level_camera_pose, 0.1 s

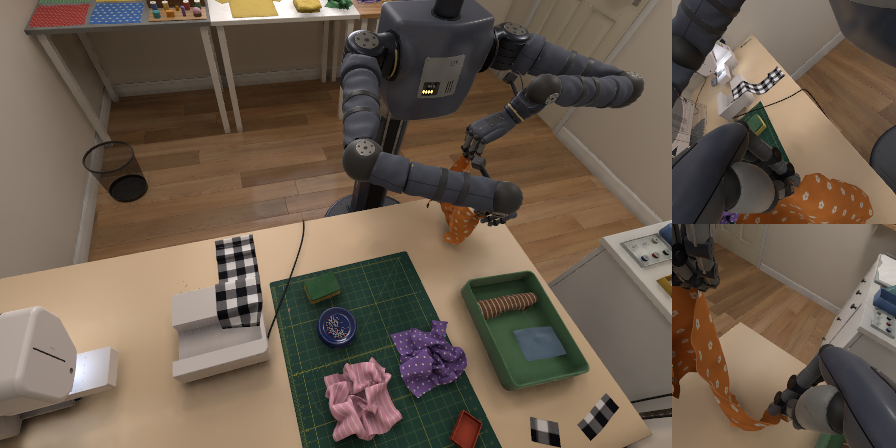R 454 696 565, -16 95 25, 89 3 46, 0, tips 10 51 122, 21 42 123, 5 58 129, -12 43 120, -28 49 109. L 430 614 718, 1 100 0, 98 -1 22, 0, tips 12 -45 124, 23 -48 125, 4 -52 127, -12 -47 122, -27 -49 109. Base. Camera 1677, 6 81 58, 100 -8 0
R613674391484595525589503546000t500500500i500500500m500500500r500500500l500500500 L607654430501600500598499522000t500500500i500500500m500500500r500500500l500500500 B500500500

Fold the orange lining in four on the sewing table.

R615668388488597522592502540000t509530483i497486493m501481490 L608654430t506473487i496514493m501510494
